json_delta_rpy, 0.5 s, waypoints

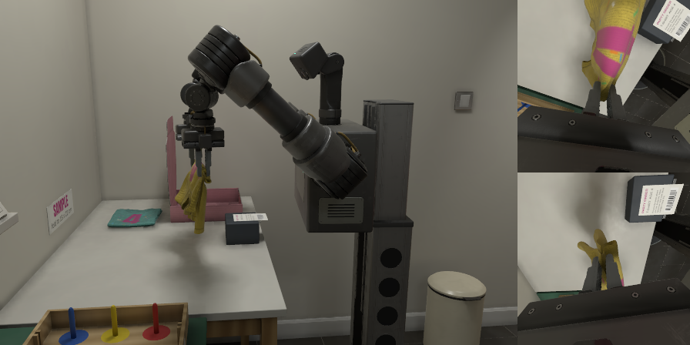R 450 -69 282, -2 7 -100, -96 -28 0, 9. L 412 66 283, 2 -7 -100, -96 -28 0, 12. Base. Camera 271 1254 534, -1 -98 -21, -100 1 0

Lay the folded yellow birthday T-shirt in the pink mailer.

{"right": {"position": {"x": 0.1, "y": -0.3, "z": -0.1}, "rotation": {"roll": -0.1, "pitch": 0.1, "yaw": 0.0}, "grip": 0.06}, "left": {"position": {"x": 0.1, "y": 0.1, "z": 0.2}, "rotation": {"roll": 0.0, "pitch": 0.0, "yaw": 0.1}, "grip": 0.07}, "base": {"forward": 10.1, "left": -0.3, "turn_left": -3.8}}
